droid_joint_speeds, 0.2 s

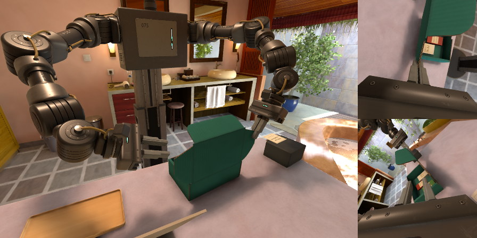R joints 73 39 -110 63 -1 54 -90, 626 -195 205, 7 93 -35, 86 -23 -45, 27. L joints 89 18 -124 58 -34 36 -124, 660 141 176, -1 -50 -87, -100 1 0, 2. Torso joints 869. Base. Camera 983 -332 455, -82 43 -39, 47 88 -1

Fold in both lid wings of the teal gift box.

[0.53, -0.12, -0.57, 0.06, -0.28, -0.12, -0.36, 0.76, 0.00, 0.00, 0.00, 0.00, 0.00, 0.00, 0.00, 1.00, 0.000, 0.000, 0.000, 0.00]
